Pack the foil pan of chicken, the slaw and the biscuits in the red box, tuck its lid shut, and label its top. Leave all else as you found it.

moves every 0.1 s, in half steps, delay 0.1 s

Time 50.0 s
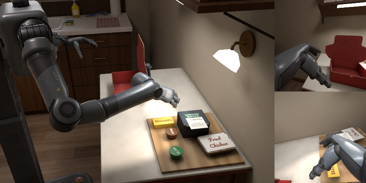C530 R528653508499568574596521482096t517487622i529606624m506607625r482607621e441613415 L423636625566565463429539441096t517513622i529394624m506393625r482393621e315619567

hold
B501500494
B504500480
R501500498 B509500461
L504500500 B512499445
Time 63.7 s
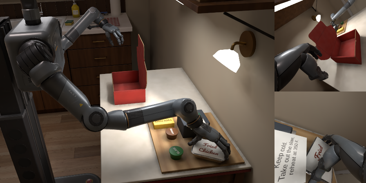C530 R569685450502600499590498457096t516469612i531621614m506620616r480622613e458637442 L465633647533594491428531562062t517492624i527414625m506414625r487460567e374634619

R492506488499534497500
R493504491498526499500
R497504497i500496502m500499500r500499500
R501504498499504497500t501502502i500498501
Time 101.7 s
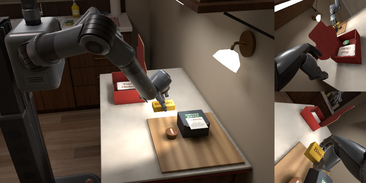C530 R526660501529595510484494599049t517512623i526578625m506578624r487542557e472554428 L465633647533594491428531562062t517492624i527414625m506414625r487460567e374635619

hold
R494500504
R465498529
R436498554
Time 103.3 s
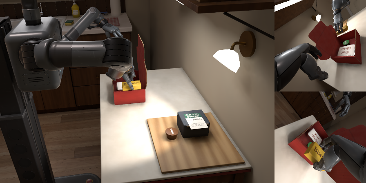C530 R487660556529595509485495599049t517512623i526578625m506578624r486543557e483575444 L465633647533594491428531562062t517492624i527414625m506414625r487460567e374635619

R480500600
R480500600e499512596
R480500600501502498500e493510596
R481502598e487512594
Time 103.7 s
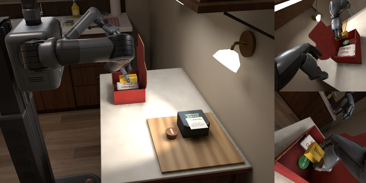C530 R482660578529595509486495599049t517512623i526578625m506578624r486543557e484578465 L465633647533594491428531562062t517492624i527414625m506414625r487460567e374635619

R487514589e480522584
R494530575e478534573
R504550545e482542547
R512560518
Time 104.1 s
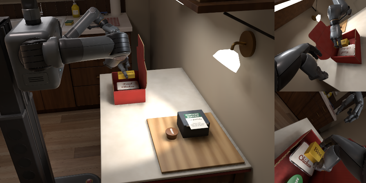C530 R479665596529595509486495599049t517512623i526578625m506578624r486543557e480582485 L465634647533594491428531562062t517492624i527414625m506414625r487460567e374634619

R513558501
R508546497
R503534497
R501524498t500508500i500496500m500496500
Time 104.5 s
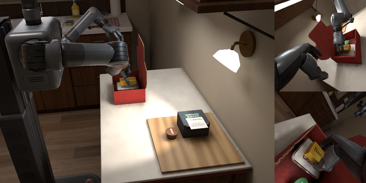C530 R481676597529595509486495599049t517512623i526578625m506578624r486543557e478592488 L465633647533594491428531562062t517492624i527414625m506414625r487460567e374635619

R500512500t500503500i500499500m500499500
Rt500499500i500501500m500501500
Rt500499500
Rt500498500i500502500m500502500
Rt500498500i500502500m500502500
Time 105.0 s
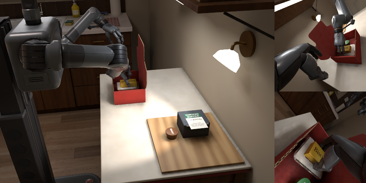C530 R482679597529595509486495599053t517510624i527580625m506580625r486543557e477595488 L465633647533594491428531562062t517492624i527414625m506414625r487460567e374635619

Rt500495500i501507500m500507500r500499502
Rt500493500i501509500m500509500r500499505
Rt500495500r500497506
Rt500498500r500498506
Rr500499505
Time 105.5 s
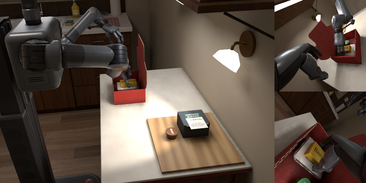C530 R481679597529595509486495599068t517504624i527588625m506588625r487541561e477595488 L465633647533594491428531562062t517492624i527414625m506414625r487460567e374635619

Rr500500504
hold
hold
Re500512494
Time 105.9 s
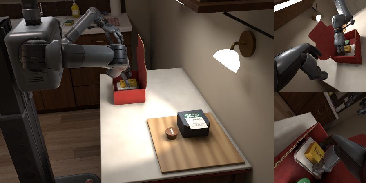C530 R481679597529595509486495599069t517504624i527589625m506589625r487540566e477595488 L465633647533594491428531562062t517492624i527414625m506414625r487460567e374635619

R498500499e498536482
R498502499e493554478
Re489560479
Re484566481
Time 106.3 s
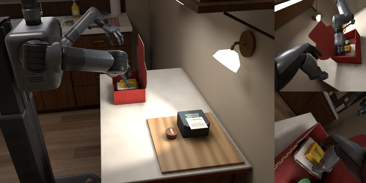C530 R481679597529595509486495599069t517504624i527589625m506589625r487540566e477602485 L465633647533594491428531562062t517492624i527414625m506414625r487460567e374635619

R498500499500500500500e478568481
Re472568485
R498502499e476550491
Re488522498
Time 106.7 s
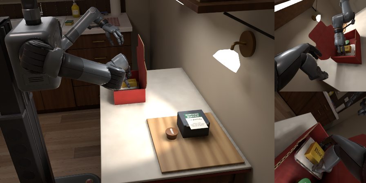C530 R481679597529595509486495599069t517504624i527589625m506589625r487540566e472616481 L465633647533594491428531562062t517492624i527414625m506414625r487460567e374635619

hold
hold
R500478500 L519492490510514497500m500501500
R498454499 L538482480518530492500t500496500i500503500m500503500r500500499
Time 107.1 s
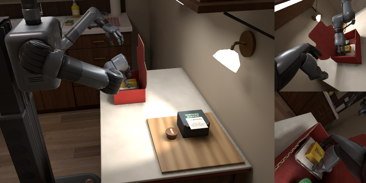C530 R481679597529595509486495599069t517504624i527589625m506589625r487540566e470619481 L465633647533594491428531562062t517492624i527414625m506414625r487460567e374635619

R497434497 L545478477521536491500t500499500i500502500m500502500r500500501
R494424493 L545480477521536491500t500497500i500502500m500502500r500500499
R495422474497494497500t500501500i500499500 L543480478521534491500t500491499i500505500m500505499r500500498
R497428452494488493500m500499500 L540480479523534492500t500500499i500501500m500501500r500501500
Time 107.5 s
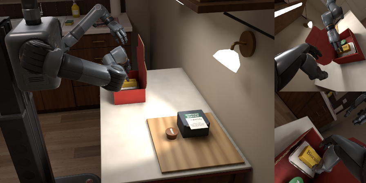C530 R481666596529595509486494599069t517504624i527589625m506589625r487540566e474614479 L474629643537593496448524582058t517490624i527416625m506416625r487460567e382631624

R503440431492486493500t500504500m500498500 L538480480523536492500t500502500m500499500r500500501
R508450419492484493500t500501500i500499500 L536480480521536491500
R509454417493482491500t500503500i500499500 L535482481521534491500
R509454417491482490500t500501500i500499500 L532484484521534491500e527468519
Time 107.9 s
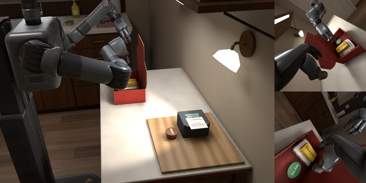C530 R481652583534594509476500597065t517506624i527589625m506588625r487540566e480605466 L483625639542591501473512596056t517490624i527417625m506417624r487460567e391625629

R506452419491482490500t500503500i500499500m500498500 L528486489521534491500e524464520
R506452419491482490500t500501500i500498500m500499500 L524488492521534491500e522462519
R514452420489482489500t500504500m500498500 L524488494523534492500e518458520
R523452423487480489500t500499500i500498500 L523488496523534492500e513450522
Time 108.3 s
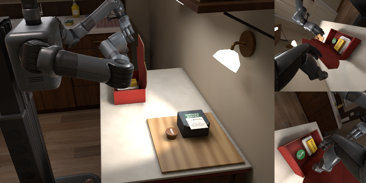C530 R483641565541591509463508593062t517508624i527587625m506587625r487540566e482595450 L490622636549587503500497600057t517490624i527417625m506416624r487460567e397618633

R538452431488476487500t500499500 L522492500521534491500e513458516
R551450440487472484500t500499500i500498500m500499500 L517494505521536491500e517464511
R563450454485470483500t500504500i500499500m500498500 L515494510522536493500e515460510
R572454464485468483500t500502500i500498500 L512496513522534493500e510454513
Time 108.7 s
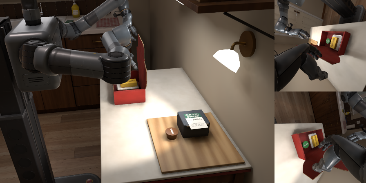C530 R491630550549586510448520583061t517508624i527585625m506585625r487540566e481583438 L495620636555583503526479594057t517490624i527417625m506416624r487460567e401608636

R578454470486468482500t500503500m500498500 L511498517520534493500e506456511
R572458474486472482500t500499500m500499500 L509498516520532493500e507458509
R544474485492484488500 L505498510512520496500e500474504
R515490495497494497500t500499500 Le499488502
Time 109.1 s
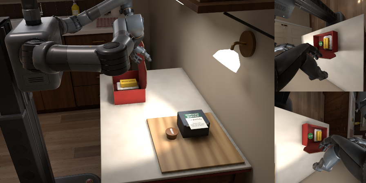C530 R507620543558580513435536566056t517511624i527584625m506583625r487540566e480575436 L498620639560580501547463580057t517490624i527417625m506416624r487460567e403599639

R501498498
hold
L500500500
hold
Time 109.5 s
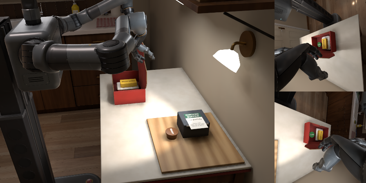C530 R509619542559580514433538564057t517510624i527584625m506583625r487540566e480574436 L498619639560580501549462578057t517490624i527417625m506416624r487460567e403597639

R498512510502498501500t500505500i500495500m500495500 L503510486t500499500i500501500m500501500
R493532529502494505500 L508530462497502503500t500493500i500503500m500503500r500500499
R490546537503492508500i500495500 L510544457493506506500t500495500i500505500m500505500r500500501
R494552528505492508500i500499500 L510550468493506508500m500505500r500500501
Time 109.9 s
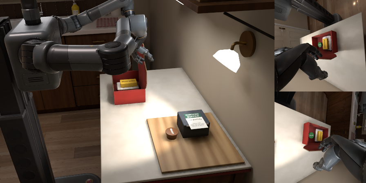C530 R508624546556581517430536562049t517514624i527579625m506579625r487540566e481576438 L499624634559581499551464578053t517487624i527419625m506418624r487460566e403599639

R497554514507494509500t500507499i500497499m500496499r500500499 L505552481492506510500t500496500i500505500m500505500r500500501
R500550504507494509500t500504500i500495500m500495500r500500501 L501550492493506508500i500505500m500504501
R500542500505494508500t500504500m500495500 L501542498493504506500t500496500i500505500m500504500r500500499
R499530497504496506500t500503500i500496500m500496500r500500501 L500532500494504504500t500496500i500505500m500505500
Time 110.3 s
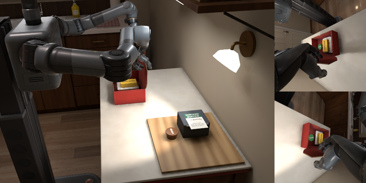C530 R507635549550584523425528560040t517519623i526575624m506575624r487540566e482584441 L500635630554584491557472577042t517483624i526425625m506424625r487460567e406604637

R498522499502498505500t500504500i500495500m500495500 L497520501497502503500t500495500i500505500m500499500
R498514499t500504500i500495500m500495500 L497512501i500505500
R494506498501500503500t500508500i499491500m500491500 L494508500499500502500t500491500i499509500
R490502498t500511500i499489500m500490500e500492496 L491502496t500488500i499510500
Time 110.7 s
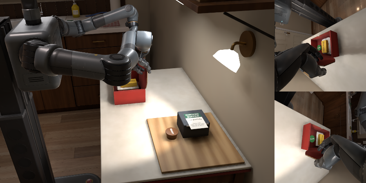C530 R507640549547585525424525560031t517522624i526570625m506569625r487540567e482587440 L499639631552585489558475577034t517478624i526431625m506425625r487460566e408606636

R487500499502502501500t500511500i499489500m500490500e500492496 L489498496497498501500t500488500
R489498500501504503500t500498500i499495500m500501500 L490500498497494503500t500495500i499506500
R493500502500508504500t500501499m500497498 L493500497499492504500t500499499i500501500m500502500
R494500504502510505500t501508498i500498499m500494497r500500498 L495500496499492504500t501495498i500503499m500504499r500500499
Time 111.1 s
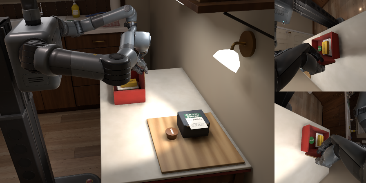C530 R505639549545586525424522562017t517528624i525559625m506564626r487540567e481587439 L497639630551585489556477579019t517468624i525440625m506424625r487460566e406606636

R492500503504512506500t502516496i500494498m500491497r500500497 L493500495496488505500t501490496i500504498m500507498r500500497
R490498503503518508500t502519494i499493497m500490496 L490498494493482508500t502485495i499507497m500508498
R488498504505520510500t502515496m500489496r500500497 L488498491492480510500t501489496i500504498m500505498r500500497
R487498506505522508500i500497499m500487495r500500497 L488498491493480508500t500496498i500501499m500503499r500500497
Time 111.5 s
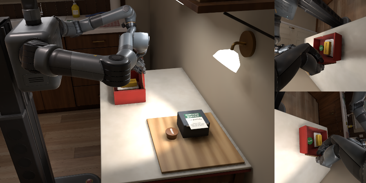C530 R503640550543588521431517570007t517535622i524553622m506563625r487540564e481587439 L495640629547588491548483586008t518462621i524444623m506429624r487460564e404606637

R488498508505522508500t501510497m500487495r500500497 L489498489493480508500t500495498i500502499m500503499
R486498508505522508500i500498500r500500497 L490498487493478508500t501493498r500500497e479492505
R486498508505522508500t500511496m500489495r500500497 L491498486493478506500t502490497i500503499m500503499r500500497e475494503
R486498509506522507500t500512496i500497499m500490496 L489498483494478504500
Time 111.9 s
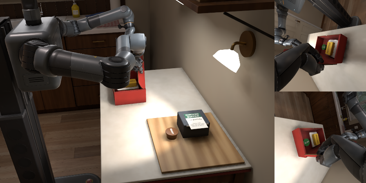C530 R500640551540590518442510581002t517536622i524552622m506559624r487540561e481589438 L493640627543590493535490593008t517462621i524446622m506431623r487460560e400606637

R486498514506524507500r500501497 L490498481492476503500t502489496i500503499m500504499r500499497
R485498516506522507500i500496499 L491498479492476503500
R489500517507520505500t501512496m500495498 L493498478492478503500t502490497i500503500
R491500518505520504500i500494498m500497499r500501499 L495498479494482504500t502490497i500504499r500499499
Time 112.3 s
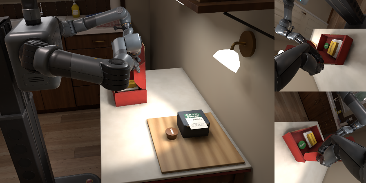C530 R497639554538591515456503590000t517537622i524552623m506553622r487541557e480590438 L491639624541591496518496598006t517461621i524446622m506432623r487459557e394606637

R491502518505518504500t500513496 L498500478494482504500t502489497r500498499
R490502520506518502500i499492497r500502499 L499500476493482502500t502488496i500505498m500502500
R486506518506516500500m500499500 L495504474493482497500
R481512516506514496500t500512496m500497499 L489508474494484493500m500502500
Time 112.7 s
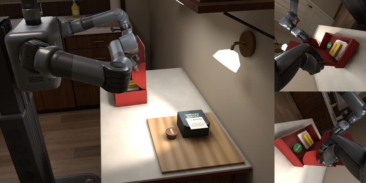C530 R495639558538592513470499595000t518537622i524553624m506551622r486543556e480594440 L490639620540592497504501600003t517461622i524447622m506435622r486457556e390607637

R470520512506512485500m500498499 L477516476496488483500i500505499m500502500
R458528507507508477500 L467526481499492474500
R454534503507504471500 L461532485501496470500
R456538502506500468500 L461534489502498468500i499507498m500501500
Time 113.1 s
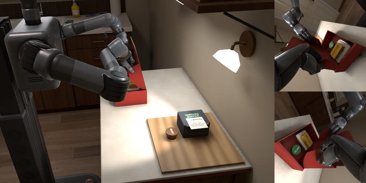C530 R489643559550585514479496598000t518537622i524554624m506549621r486543556e479603441 L484643615552585499496503600002t517460622i524447623m506437622r486457556e378612634

R459540501503498469500 L466538493502500467500t501488496
R460542499502498468500 L467542496504500467500
R460550499502498467500e473554502 L464548494504500467500t504488497m500501500
R460552499503498465500 L462552492505502465500t507486496
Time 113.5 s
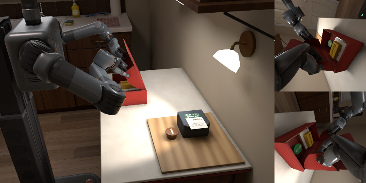C530 R482649559570570517479498598000t514535623i524552624m506549621r486543556e474615441 L478649615572570502496501600002t513461622i524448623m506438622r486457556e361621624

R460556497503498465500t504516495i499491496m500498500 L463556490505502465500t508485495
R467556496504498463500t503511497i500499500m500494498 L469558492505502465500t508484494i499507497m500502499
R474556494504498461500t503510497i500499500m500498500 L471562491503502465500t508483494
R475556497504498463500t503512496i500497499m500497499e470540505 L477564493504500463500t504485495i500503499
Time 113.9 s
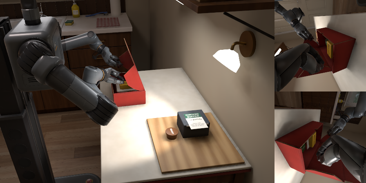C530 R475659558586547519478501598000t515540622i524549622m506550622r486543556e466627441 L471659614588548504496499600000t516458622i524450623m506439622r486457556e349630608

R482542497503500471500t503510496i500498499m500499499r500499501 L484542496505500472500t502490496i500503499r500501501
R490520498t502501500i500504501m500505501r500498504 L490518498503500486500t502499499i500497500m500498501r500502504
Rt502491502i501512502m500512502r500498507 Lt502511502i501490501m500496503r500501507
R500500500500498500500t501488502m500513502r500500507 Lt501514502i501488501m500496503r500502509
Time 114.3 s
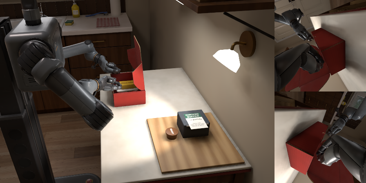C530 R472666558593532520478502598000t516541622i524552623m506553623r487542558e461634442 L468666613595532505496497600000t516457621i524447623m506439622r487458558e346637596

Ri501510501r500500506
Rr500499504 Lt500507501r500501504
hold
hold
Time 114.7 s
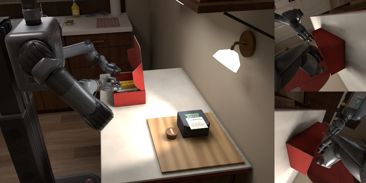C530 R472666558592533520478502597018t517530623i525564625m506564624r487541566e461633442 L468666613595532505496497600018t517470623i525436624m506436624r487460566e346636596

R492490499499500502500t500498500i500502500m500501500 L492490499499500502500t500502500i500499500m500499500
R478474496500500506500 L477474498498500506500t500501500e478476507
R467462496499500508500t500498500i500502500m500502500 L467462496498500510500t500502500i500498500m500498500
R464458494499502508500 L464458494498500510500
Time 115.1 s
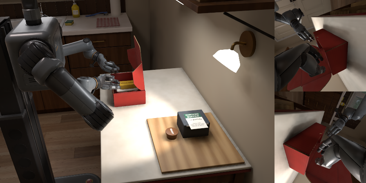C530 R469662558591535520477502597021t516528623i525565625m506565624r487540566e461633442 L465662613593535505496498600020t517472623i525435624m506435624r487460567e343634596

R474464490496498516500t500498500i500502500m500503500 L472460521500500506500t500506500i501494500m500494500
R495474479491490529500m500502500 L486466568t500508500i501492500m500492500
R511482472487484538500t500497500i500503500m500503500e533442455 L507470591499496504500t500505500i500495500m500495500
R513486473487482540500e535430454 L531466591498488512500t500508500i501493500m500493500
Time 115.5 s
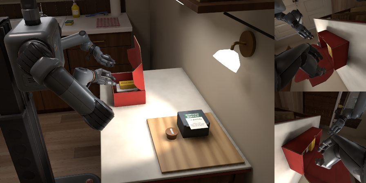C530 R465656554583551523472502596025t516527623i525567625m506568624r487540566e463631439 L460654622592539505495498600033t517478623i526428624m506429624r487460567e340630599

R513484473487484540500t500497500i500503500m500502500e532424457 L552462572499480523500t500503500i500497500m500497500
R512484470488484541500e529414458 L569462542498470532500t500508500i501492500m500492500
R512484470488484541500t500497500i500503500m500503500e530404462 L581464523500466534500t500503500i500497500m500497500
R513482471486482542500e528394472 L584464516500464534500t500508500i501493500m500492500
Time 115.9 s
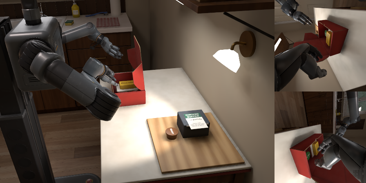C530 R466654548561575527459501591030t516524623i526570625m506570624r487540566e470614429 L472647635581556519479498598045t517484624i526422624m506422625r487460567e349624614

R513478473485482539500t500496500i500504500m500504500e524384482 L582468510500464534500t500503500i500497500m500497500
R510472474485484537500e521368495 L574474503498466532500t500508500i501492500m500491500
R508460475483484532500t500496500i500503500m500503500e515350510 L566480496498468532500t500502500i500498500m500496500e578424558
R502440479482486525500t500494500i500505500m500506500e506364517 L558484484498468532500t500507500i501494500m500490500
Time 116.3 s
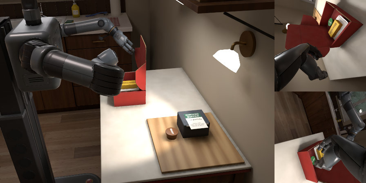C530 R467649542534591524446498584038t516520623i526574625m506574624r487540566e475588425 L488641638557574536456490589057t517490624i527416625m506417624r487460567e363609631

R495426485482488519500t500497500i500502500m500503500e498408512 L551488475498468532500t500502500i500499500m500495500
R488420493483488515500t501493500i501507500m500507500e498448512 L542494465499468530500t500507500i501493500m500489500
R483420504485490511500t501498500i500501500m500501500e501462520 L536500458498468532500t500502500i500499500m500493500e584470511
R478430528492498510500t500494500i501506500m500506500e508468533 L529506447498468533500t500506500i501494500m500487499e591508503
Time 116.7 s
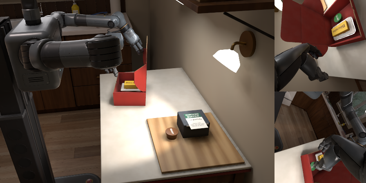C530 R465633539520597515439500579049t517514623i527579625m506580625r487540566e475567427 L498640632527585545440478577068t517495624i527411625m506410625r487460567e382592640

R473444554501508509500t500499500i500501500m500501500e514476542 L527510437498466533500t500503500i500498500m500494499
R474462573510516508500t500493500i501507500m500506500e516484551 L523516430498466533500t500508500i501492500m500489499
R474476582516520508500t500498500i500501500m500501500e516486553 L522518423498466533500t500504500i500497500m500495500
R474486582519522507500t500493500i501506500m500506500e516498558 L520518420498466533500t500507500i501493500m500490500
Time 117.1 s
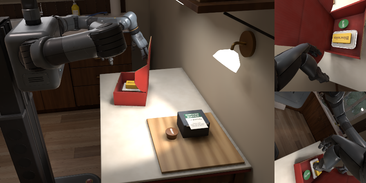C530 R459622552515597517445494583058t517510623i527584625m506584625r487540566e478561436 L502643618491588546430462560083t516502624i528405625m506399624r487460567e404597639

R474488582519522505500t500498500i500501500m500502500e518516559 L519518419498466533500t500503500i500497500m500495500
R472490583519522505500t500493500i501507500m500507500e522540560 L518520421498466533500t501507499i500495500m500490499
R473492580519522505500t500490500i501510500m500510500 L516518427498468533500t501507498i500495500m500491499
R484494552514516503500t500485500i501515500m500515500 L510512452498480521500i501495499m500492499
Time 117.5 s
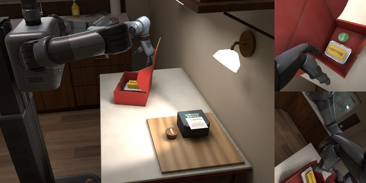C530 R453619571514595527460481590068t517505624i527589625m506589625r487540566e482564449 L504647601458582538429444542096t517508623i528400625m506391624r487460567e425605630

R495498519t500484498i501512499m500516500 L503504482500494506500i500495499
L499500497m500499500
R498500499i500504499 L497498501500500500500m500502500
Lm500503500
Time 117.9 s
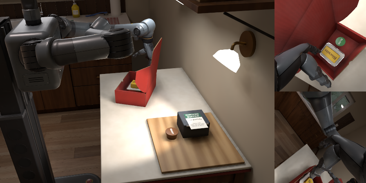C530 R452618575515594530465477591096t517488622i528600625m506606625r487540566e483570455 L505648597450579535430440538096t517513622i529394623m506386624r487460567e432607626

Lm500504500
Lm500504501
Lm500503501
R503502499i500502499 L500500500m500503501
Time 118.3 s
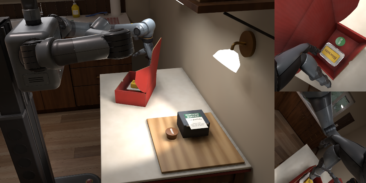C530 R452618575515594530465476591096t517487622i529604624m506607625r487540566e483570454 L505648597450579535430439538096t517513622i529394623m506391624r487460567e432607626

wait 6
Lm500500499
hold
Lm500499499
hold
Lm500498500
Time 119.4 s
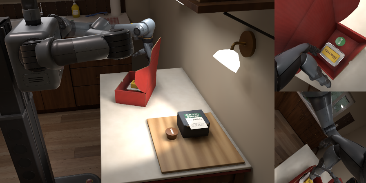C530 R452618575515594530465477591096t517487622i529602625m506607625r487540566e484570454 L505648597450579535430439538096t517513622i529394623m506393624r487460567e432607626

hold
Lm500498500
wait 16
Lm500500499
Lm500500499
Lm500499500
Lm500499500
hold
hold
hold
hold
Lm500499500
hold
hold
hold
hold
hold
hold
hold
hold
Lm500500501
hold
hold
Lm500501500
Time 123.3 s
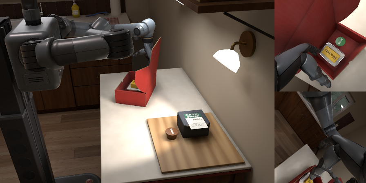C530 R452618575515594530465477591096t517487622i529602625m506607625r487540566e484570454 L505648597450579535430439538096t517513622i529394623m506393625r487460567e432607626

hold
Lm500500499
hold
hold
Lm500499499
hold
hold
Lm500498499
Lm500498500
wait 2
